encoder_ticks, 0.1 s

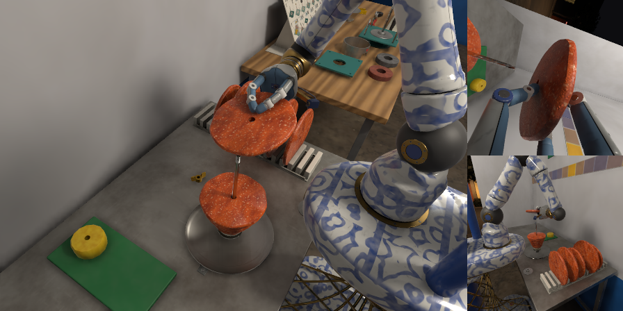R joints 25 28 -2 126 62 99 -147, 376 88 396, -4 100 -7, 20 8 98, 4, tips 0 -19 146, 5 3 146, -5 3 146. Torso joints 591. Base. Camera 173 558 767, 33 -62 -71, -85 -53 7
2329,2372,2026,3483,2759,3175,381,4,0,-19,146,5,3,146,-5,3,146,591,0,0,2048

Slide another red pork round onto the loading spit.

2336,2506,2124,3409,2738,3188,279,22,0,6,133,-22,-12,122,23,-13,121,591,0,0,2048
